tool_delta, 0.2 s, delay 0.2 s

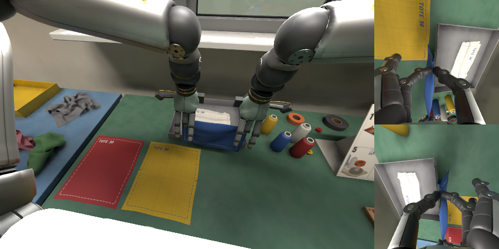R 199 370 328, 4 98 18, -16 19 -97, 0, tips 0 -1 143, 23 78 145, 0 16 144, -23 78 145. L 2 371 363, 3 98 19, 16 -19 97, 0, tips 0 1 143, 23 -78 145, 0 -15 144, -23 -88 141. Base. Camera 1373, 0 75 66, 100 0 0

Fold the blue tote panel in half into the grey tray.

R488440511513499500500t500518488i500501500m500472486r500500500 L511561512487500500500t500482489i500499500m500526487r500500500 B500500500
